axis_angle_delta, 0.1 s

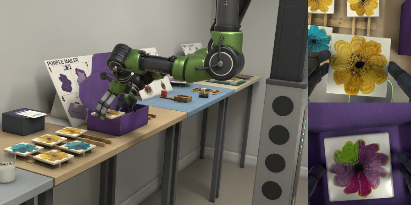R 577 -79 22, 36 -1 -93, -1 -100 1, 118, tips 0 -67 146, 12 65 147, -12 71 146. L 471 166 126, 37 0 -93, -3 -100 -1, 85, tips 0 51 145, 12 -51 147, -12 -51 147. Base. Camera -290 1416 491, 41 -88 -21, -90 -44 6

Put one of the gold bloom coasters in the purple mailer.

right position: -0.2 0.0 2.6; rotation: 0.73 -0.68 0.09 0.1; gripper: 11.7; thumb: 0.0 0.0 0.0; index: 0.0 0.1 -0.1; middle: 0.0 -0.4 0.0
left position: 0.0 0.0 0.0; gripper: 7.0; thumb: 0.0 -1.3 0.0; index: 0.0 1.2 0.0; middle: 0.0 1.2 0.0
base: 0.0 0.0 0.0
